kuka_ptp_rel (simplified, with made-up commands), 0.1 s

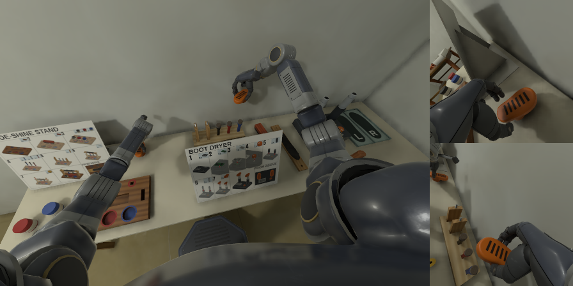R joints 40 67 -49 64 66 -79 -27, 632 -270 302, -1 0 -100, 81 59 0, 41, tips 15 18 124, 24 75 126, 7 74 126, -10 43 56, -22 42 51. L joints 17 50 -56 39 4 -85 105, 600 311 52, 0 0 -100, -12 -99 0, 55, tips 15 -14 125, 24 -84 126, 6 -83 125, -10 -41 65, -21 -39 59. Torso joints 634. Base. Camera 105 -17 743, 54 -13 -83, -23 -97 0

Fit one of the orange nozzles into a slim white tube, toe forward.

R: GRIP(26.7)
L: PTP_REL {A1 -0.38, A2 -0.04, A3 0.09, A4 -0.93, A5 -0.02, A6 0.73, A7 0.21}
L: GRIP(47.8)
